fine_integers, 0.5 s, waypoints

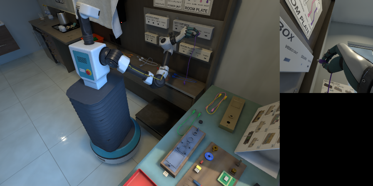R 451 -596 1199, 30 -94 -15, -16 -20 97, 4, tips 15 36 124, 24 55 126, 6 55 125, -10 43 56, -22 42 51. Base. Camera -636 -777 1643, 62 39 -68, 47 -88 -7
45051,-59614,119937,17329,821,3852,378,1494,3647,12357,2368,5525,12560,598,5526,12468,-1005,4331,5570,-2180,4163,5105,0,0,0

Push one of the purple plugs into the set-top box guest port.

46907,-63386,117136,15391,1459,2511,0,1703,5734,11544,2184,4493,12132,514,4554,11967,-1018,4360,5548,-2107,4076,5171,-11,-17,0
